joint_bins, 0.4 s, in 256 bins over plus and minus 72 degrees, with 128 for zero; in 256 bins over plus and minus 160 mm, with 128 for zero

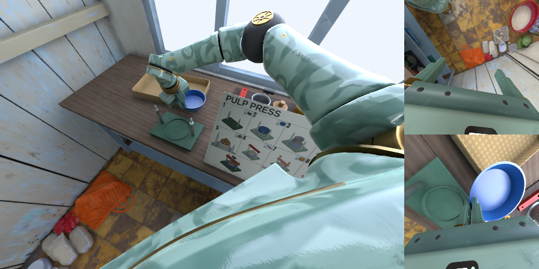R joints 102 18 -114 76 -121 93 14, 577 -159 107, 6 -25 -97, 28 -92 26, 5. L joints 104 3 70 104 29 137 18, 326 554 330, 0 0 -100, 0 100 0, 110. Torso joints 277. Base. Head -28 58. Camera 153 -32 557, 47 -25 -85, -47 -88 0

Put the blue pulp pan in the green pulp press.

127 117 127 150 120 125 135 11 128 128 128 128 128 128 128 255 128 128 128 128 128 128
